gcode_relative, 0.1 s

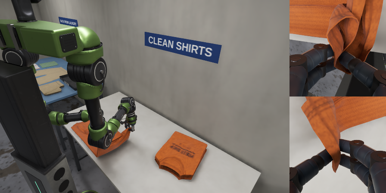R 432 -171 167, 14 31 -94, 40 85 34, 0, tips 0 -12 144, 12 6 146, -12 5 146. L 223 -74 167, 14 31 -94, -40 -85 -34, 0, tips 0 8 145, 12 -3 146, -12 -4 146. Base. Camera -412 -735 1017, 77 39 -50, 45 -89 -1

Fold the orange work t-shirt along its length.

T1 G91 G1 X-0.7 Y-0.3 Z0.4 A0.1 B0.0 C0.0 S0.0
T2 G91 G1 X-0.5 Y-0.1 Z0.1
M100 (base) 5.6 11.4 0.4
